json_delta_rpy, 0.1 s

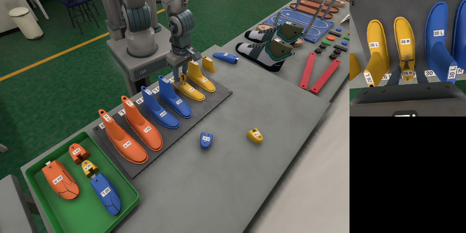R 362 24 59, 0 0 -100, 15 -99 0, 38. Base. Camera 830 -324 563, -49 33 -81, 57 82 -1

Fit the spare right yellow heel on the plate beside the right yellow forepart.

{"arm": {"position": {"x": 0.0, "y": 0.1, "z": -4.0}, "grip": 0.26}}
